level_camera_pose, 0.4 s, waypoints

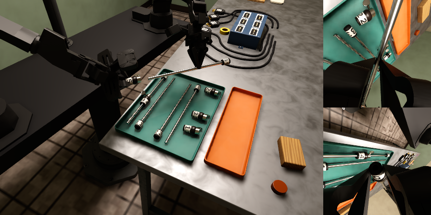R -102 457 563, 46 68 57, -28 -50 82, 22. L 138 449 647, 5 79 -61, 22 -60 -77, 9. Camera 587, 2 72 70, 100 -2 0
R474614391546568557472450582022 L534612412505579439522440423009

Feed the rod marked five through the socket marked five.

R475614391546568557472450582012 L534612411505579439522440423000
